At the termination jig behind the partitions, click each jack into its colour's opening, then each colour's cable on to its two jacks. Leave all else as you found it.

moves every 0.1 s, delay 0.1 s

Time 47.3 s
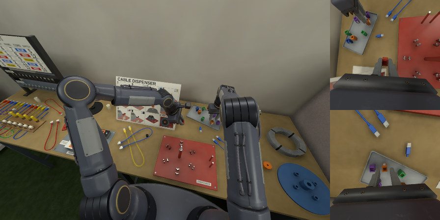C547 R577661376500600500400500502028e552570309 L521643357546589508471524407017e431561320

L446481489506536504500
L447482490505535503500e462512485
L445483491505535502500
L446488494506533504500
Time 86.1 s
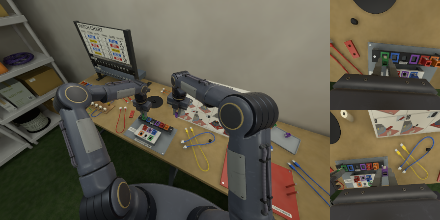C547 R515635364500600500589500454016e544554295 L463659382499600499589500454016e422570323

L500508499
L500509499
L500509499
L500510499
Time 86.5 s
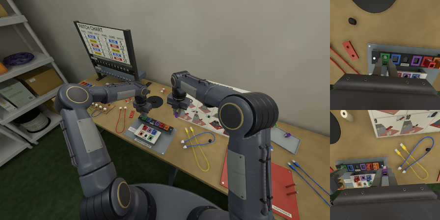C547 R515635364500600500589500454016e544554295 L462662382500600500589500454016e421571324

L500510499
hold
L500508499
hold
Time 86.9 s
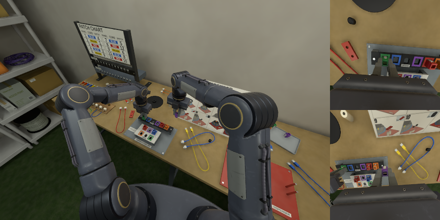C547 R515635364500600500589500454016e544554295 L462663383500600500589500454016e421572325

hold
L500504499
L501501499500500500510
L501500499500500500508
hold
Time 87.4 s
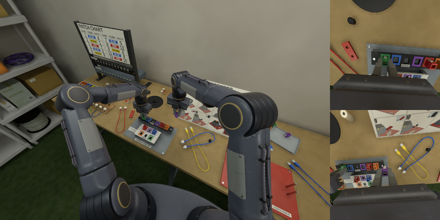C547 R515635364500600500589500454016e544554295 L462663382500600500589500454016e421572324

hold
hold
L501495498
L501489499
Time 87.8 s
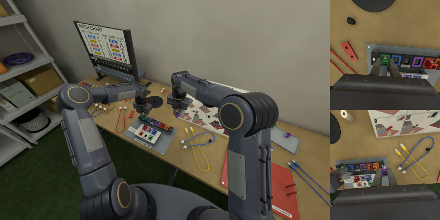C547 R515635364500600500589500454016e544554295 L462664382500600500589500454024e421572324

L501481499
L500476500500502500500
L500474504501509500500e497496496
L500475508503516500506
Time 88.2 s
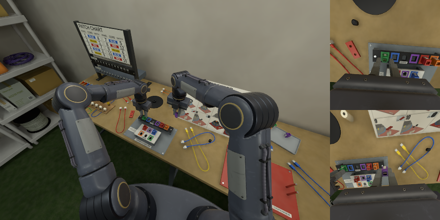C547 R515635364500600500589500454016e544554295 L462657382500600500588500453024e422569322

L498479512505524500500
R500500499 L498481516506531500500
R495503500 L499483518506534501500
R487507502 L498483518506534502500
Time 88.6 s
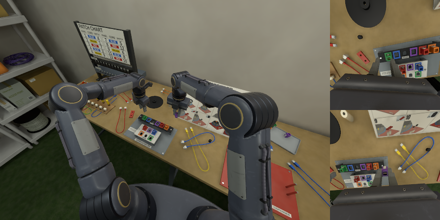C547 R515635364500600500589500454016e544554295 L462648388501600506567504426030e420568321

R473514505 L498483518507534502500e496507503
R461519508 L498483518507535503500e495508503
R454523509 L498483518507535504500
R454524509 L498482518508534505500
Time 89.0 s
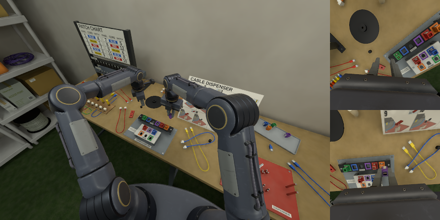C547 R504641367500600499589500454016e537559299 L460641396503599514523513404030e418570321

R461524508 L499482518508534505500
R471520506 L499483517508534506500
R483518503 L499482518508534507500
R494515500 L498483517508533508500
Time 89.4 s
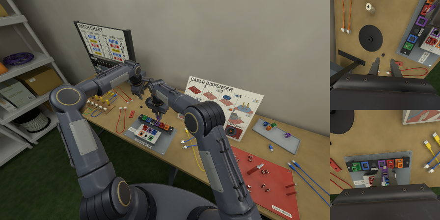C547 R487651370500600499589500454016e525572305 L460634404505597523471524407030e418572322

R500513499 L499482518508533509500e501509506
R501512499 L498482518509533509500
R501508499 L498483518509532510500
R501504499 L498483517509532510500
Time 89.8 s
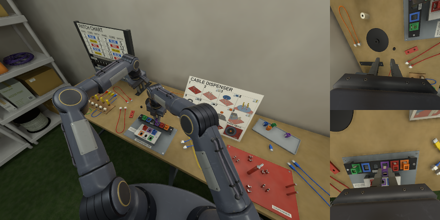C547 R485657371500600500589500454016e524575306 L458626412507595532429527435030e418574324

R501501499 L500485514507527509500
L499487511506521508500
L500492507504514505500
L501496502503507502500
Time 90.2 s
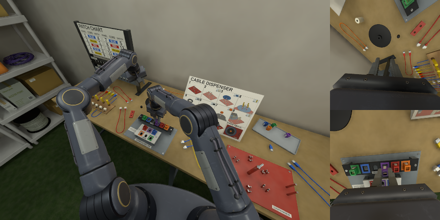C547 R485659371500600500589500454016e524575306 L457620419508592538406520471030e420576326

L501498500
hold
hold
hold
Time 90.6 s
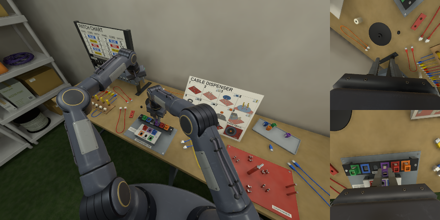C547 R485659371500600500589500454016e524575306 L457619420509591540404519478030e420576326

R501500498
R501502498
R501505499
R501508499
R501509499
